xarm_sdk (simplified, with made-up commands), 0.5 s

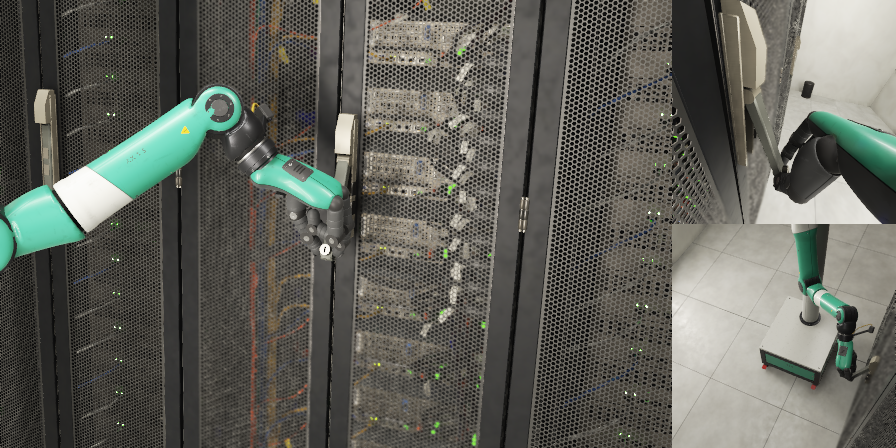R 517 416 969, 5 37 -93, 100 -8 2, 4, tips 23 41 153, 27 74 155, 9 56 79. Camera 1004 -696 1301, -38 89 -24, 92 40 4
arm.set_servo_cartesian([517.1, 416.0, 968.5, 178.6, -21.9, 86.0])
arm.set_gripper_position(26)
arm.move_thumb(23.2, 40.6, 152.6)
arm.move_index(27.5, 73.7, 154.9)
arm.move_middle(8.7, 55.5, 78.7)

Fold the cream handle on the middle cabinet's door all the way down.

arm.set_servo_cartesian([516.8, 463.4, 957.8, 179.5, -39.7, 85.9])
arm.set_gripper_position(0)
arm.move_thumb(28.9, 68.5, 142.1)
arm.move_index(29.1, 46.1, 142.6)
arm.move_middle(8.7, 55.6, 78.6)
